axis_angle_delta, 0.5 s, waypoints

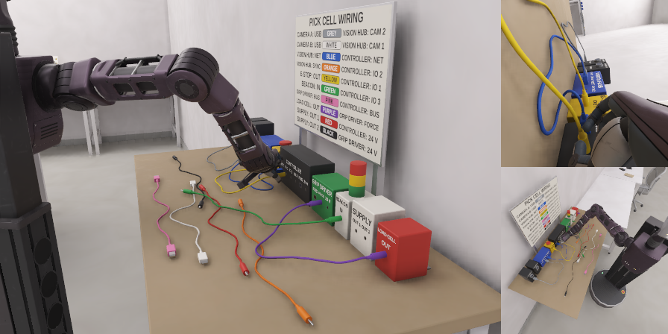R 287 -612 37, 49 -49 -72, 86 40 32, 7, tips 15 25 90, 15 52 91, 6 38 53, -8 36 47, -18 35 43. Base. Camera -829 -711 417, 94 15 -30, 15 -99 -2

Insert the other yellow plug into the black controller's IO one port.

position: -0.4 0.9 0.0; rotation: -0.90 -0.39 -0.21 3.3; gripper: 0.6; thumb: 0.0 0.3 0.0; index: 0.0 -0.2 0.0; middle: 0.0 -0.1 0.9; ring: 0.0 -0.2 0.7; little: 0.0 -0.2 0.6
base: 0.0 0.0 0.0
